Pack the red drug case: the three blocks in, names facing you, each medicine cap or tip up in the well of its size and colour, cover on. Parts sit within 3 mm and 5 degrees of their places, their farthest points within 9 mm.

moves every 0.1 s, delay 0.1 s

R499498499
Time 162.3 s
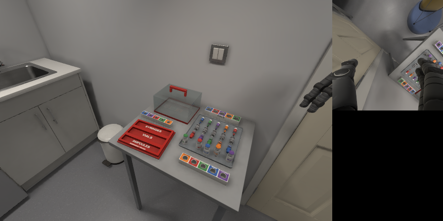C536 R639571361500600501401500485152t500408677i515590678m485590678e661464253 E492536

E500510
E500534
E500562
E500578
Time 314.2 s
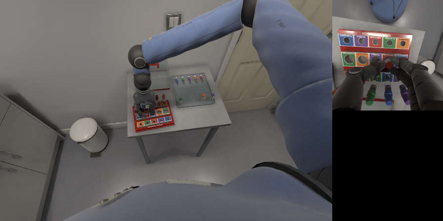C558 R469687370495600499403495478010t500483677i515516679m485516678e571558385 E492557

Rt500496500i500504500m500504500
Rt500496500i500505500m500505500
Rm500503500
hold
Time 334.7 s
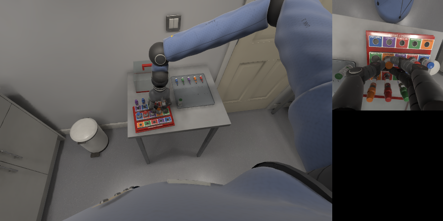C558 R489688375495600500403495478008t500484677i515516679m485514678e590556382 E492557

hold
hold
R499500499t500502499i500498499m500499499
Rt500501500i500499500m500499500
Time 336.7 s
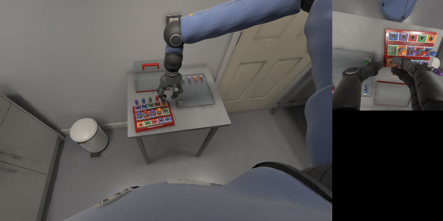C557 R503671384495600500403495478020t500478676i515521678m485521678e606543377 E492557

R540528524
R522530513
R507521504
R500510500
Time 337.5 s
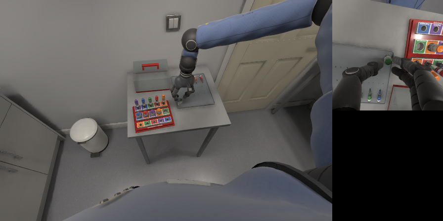C558 R521684395496600499403496478020t500478676i515521678m485521678e618550371 E492557

R499502499
R499504499
R499507499e500503500
R499509499
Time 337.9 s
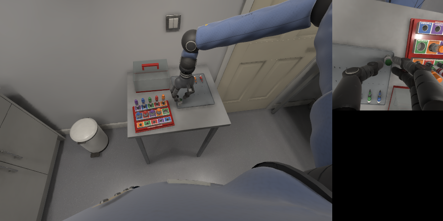C558 R521686395496600499403496478020t500478676i515521678m485521678e618551371 E492557

R499511499
R499510499
R500506499
hold
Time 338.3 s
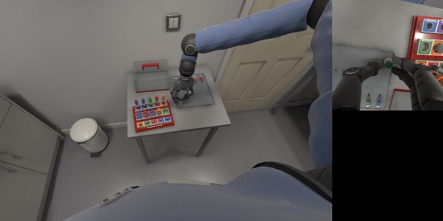C558 R521691395496600499403496478020t500478676i515521678m485521678e617553372 E492557

hold
Rt500503500i500497500m500495500
Rt500504500i500496500
Rt500504500i500496500m500495500
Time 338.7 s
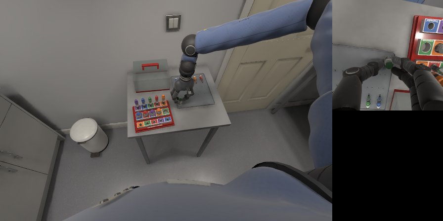C558 R521691395496600499403496478019t500478676i515520678m485520678e617554372 E492557

Rt500504500i500496500m500495500
Rt500504500i500496500m500495500
Rt500499500i500501500m500498500
Rt500502499i500498499m500498499
Rt500505498i500497499m500497498
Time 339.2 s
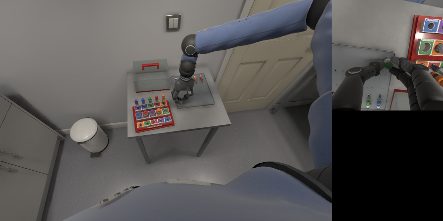C558 R521691395496600499403496478011t500482677i515516678m485515679e617554372 E492557

Rt500504498
Rt500503499m500498499
hold
Rt500503499
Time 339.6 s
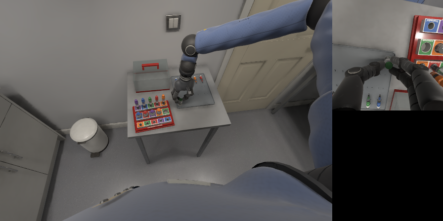C558 R521691395496600499403496478009t500483676i515516678m485514678e617554372 E492557

hold
R499498498
R499495499t500504499
R498489498
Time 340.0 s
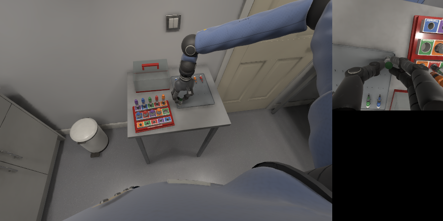C558 R521691395496600499403496478010t500483676i515516678m485514678e617554372 E492557

R494476495i500497499
R488465491m500497499e500482501
R475459482500500501500
R463462472499500501500t500504498i500496498e483482508
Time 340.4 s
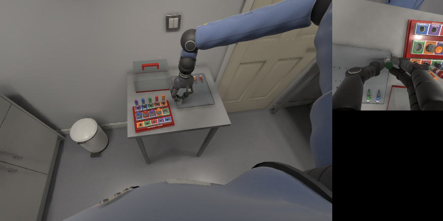C558 R520684394496600499403496478009t500483676i515516678m485514678e617549372 E492557

R456478468e471492513
R457496469498500500500i500496499e468505514
R469512477e476514511
R483519486e485515506
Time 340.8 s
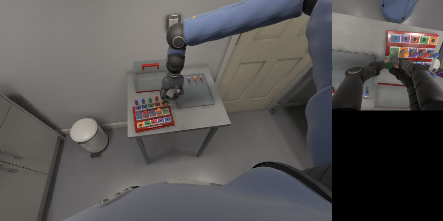C557 R503673382494600498403494478009t500483676i515516678m485514678e606545377 E492557

R493515493e494513502
R498509496e500510500
R499503499
R499504499
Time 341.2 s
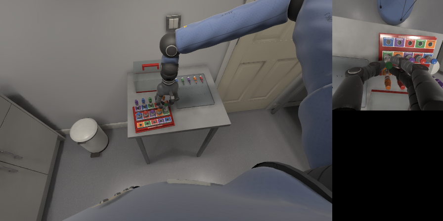C558 R498680378494600497403494478009t500483676i515516678m485514678e601550378 E492557

hold
R499501499
R499501499
hold
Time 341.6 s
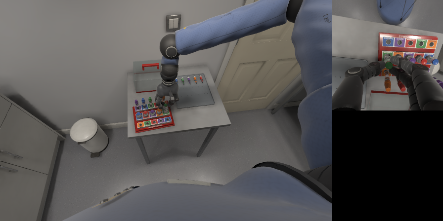C558 R498681378494600497403494478009t500483676i515516678m485514678e601551379 E492557

hold
hold
R499499498
R500500497500500501500
R500501497
